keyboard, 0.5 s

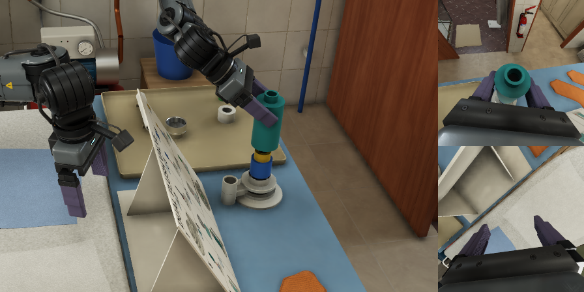R -158 789 969, 13 99 7, -24 10 -97, 94. L 172 807 1285, 79 61 -7, -9 0 -100, 61. Base. Camera 1030, 5 58 82, 100 -8 0

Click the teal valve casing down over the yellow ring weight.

L> f62 x10
